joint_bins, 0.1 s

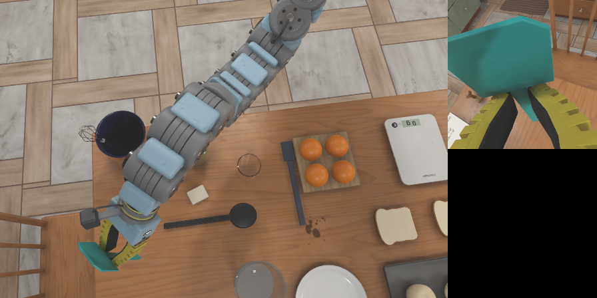R joints 25 19 8 21 5 -32 15, 759 -453 336, 55 -47 -69, -71 -70 -8, 15. Torso joints 498. Base. Camera 760 -247 1003, -30 1 -95, 1 100 1

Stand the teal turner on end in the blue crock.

128 128 128 128 128 128 128 32 128 124 151 121
